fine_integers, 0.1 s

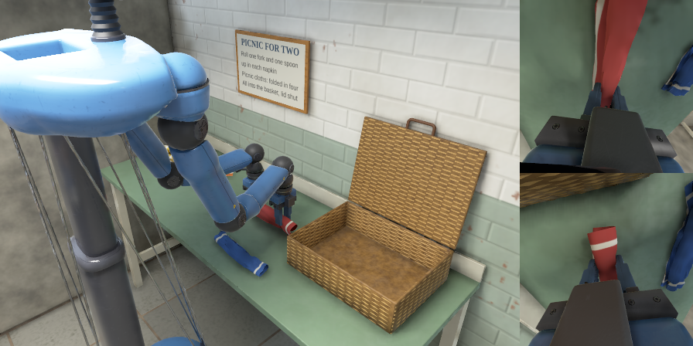R 525 -85 903, 0 0 -100, -100 -1 0, 34. L 525 68 904, 1 0 -100, -100 -1 -1, 21. Base. Camera -353 -995 1772, 57 67 -47, 75 -66 -3
52501,-8483,90321,-22274,22154,-18,3426,52491,6848,90407,-22239,22103,-33,2114,0,0,0

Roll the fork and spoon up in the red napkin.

51292,-8531,89284,-22304,22128,11,3234,51285,6809,89378,-22257,22096,-34,1927,4,-5,-3
